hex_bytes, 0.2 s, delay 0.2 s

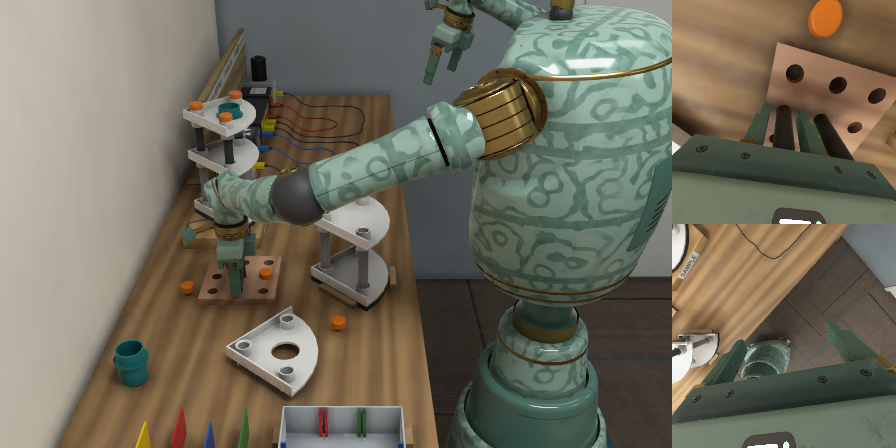R 239 512 1665, -22 96 16, 57 0 82, 110. L -214 818 1235, 1 100 0, 0 0 100, 36. Base. Camera 850, -1 48 88, 100 2 0

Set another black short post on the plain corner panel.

8008008008008008000008047F77F9800800800FFF800800800
